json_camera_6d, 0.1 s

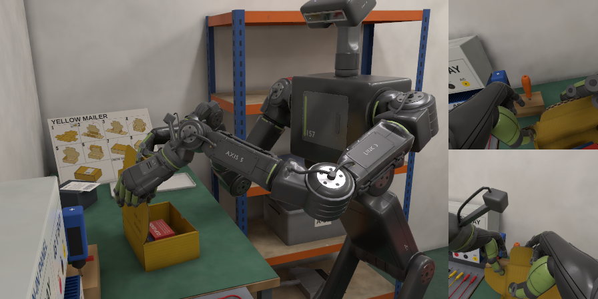R -170 40 991, -20 89 -41, -90 -33 -28, 46, tips 15 6 124, 15 90 125, 6 43 74, -10 40 66, -21 40 59. L -210 119 931, -27 76 59, 86 -8 50, 31, tips 15 -13 124, 15 -76 125, 6 -43 74, -10 -40 66, -22 -39 60. Base. Camera 556, -3 -96 -27
{"right": {"position": [-0.170, 0.040, 0.991], "rotation": [0.385, -0.318, -0.866, -0.902, -0.330, -0.279], "gripper": 0.046, "thumb": [0.015, 0.006, 0.124], "index": [0.015, 0.090, 0.125], "middle": [0.006, 0.043, 0.074], "ring": [-0.010, 0.040, 0.066], "little": [-0.021, 0.040, 0.059]}, "left": {"position": [-0.210, 0.119, 0.931], "rotation": [-0.427, -0.647, 0.632, 0.863, -0.083, 0.499], "gripper": 0.031, "thumb": [0.015, -0.013, 0.124], "index": [0.015, -0.076, 0.125], "middle": [0.006, -0.043, 0.074], "ring": [-0.010, -0.040, 0.066], "little": [-0.022, -0.039, 0.060]}, "base": [0.000, 0.000, 0.000]}

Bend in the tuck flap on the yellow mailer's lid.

{"right": {"position": [-0.148, 0.046, 1.006], "rotation": [0.390, -0.315, -0.865, -0.904, -0.308, -0.296], "gripper": 0.045, "thumb": [0.015, 0.006, 0.124], "index": [0.015, 0.088, 0.125], "middle": [0.006, 0.043, 0.074], "ring": [-0.010, 0.040, 0.066], "little": [-0.021, 0.040, 0.059]}, "left": {"position": [-0.211, 0.119, 0.930], "rotation": [-0.429, -0.646, 0.631, 0.862, -0.083, 0.501], "gripper": 0.017, "thumb": [0.015, -0.018, 0.124], "index": [0.016, -0.076, 0.125], "middle": [0.006, -0.044, 0.074], "ring": [-0.010, -0.040, 0.066], "little": [-0.022, -0.039, 0.060]}, "base": [0.000, 0.000, 0.000]}
